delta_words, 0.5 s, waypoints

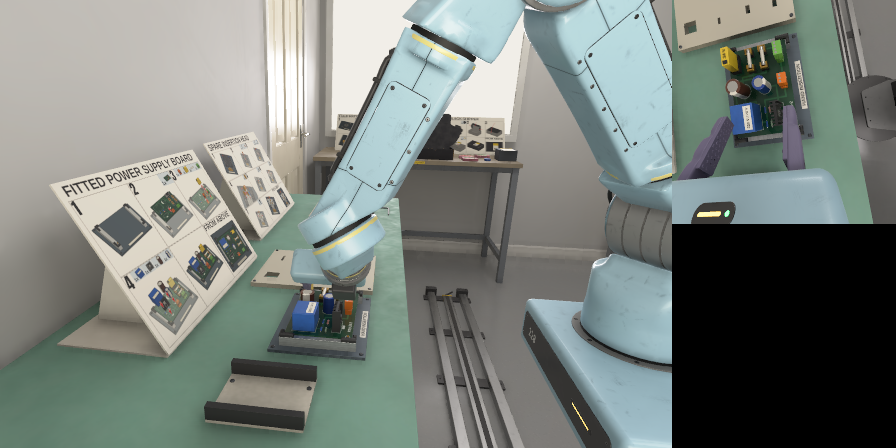R 25 283 592, 8 71 70, 99 0 -12, 60. Camera 383, 1 29 96, 100 -2 0

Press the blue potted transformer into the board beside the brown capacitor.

done
